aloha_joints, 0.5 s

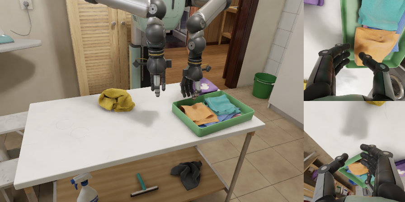R joints 103 37 -110 85 -75 12 -14, 606 -238 949, 4 7 -100, -89 46 0, 30, tips 0 -25 145, 23 23 146, 0 23 147, -23 23 147. L joints 95 -6 -111 61 -71 11 -20, 598 -61 887, 6 -1 -100, 100 2 6, 21, tips 0 20 145, 23 -18 147, 0 -18 147, -23 -19 147. Torso joints 733. Base. Camera 1327 -592 1374, -78 36 -51, 40 92 3
[1.660, -0.109, -1.941, 1.062, -1.242, 0.201, -0.345, 0.17, 0.000, 0.020, 0.145, 0.023, -0.018, 0.147, 0.000, -0.018, 0.147, -0.023, -0.019, 0.147, 1.801, 0.651, -1.911, 1.490, -1.301, 0.211, -0.252, 0.24, 0.000, -0.025, 0.145, 0.023, 0.023, 0.146, 0.000, 0.023, 0.147, -0.023, 0.023, 0.147, 0.733, 0.000, 0.000, 0.000]

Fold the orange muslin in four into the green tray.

[1.784, -0.022, -1.932, 1.307, -1.238, 0.219, -0.201, 0.23, 0.000, 0.025, 0.145, 0.023, -0.023, 0.147, 0.000, -0.023, 0.147, -0.023, -0.023, 0.147, 1.801, 0.651, -1.911, 1.490, -1.302, 0.212, -0.252, 0.24, 0.000, -0.025, 0.145, 0.023, 0.023, 0.146, 0.000, 0.023, 0.146, -0.023, 0.023, 0.146, 0.733, 0.000, 0.000, 0.000]
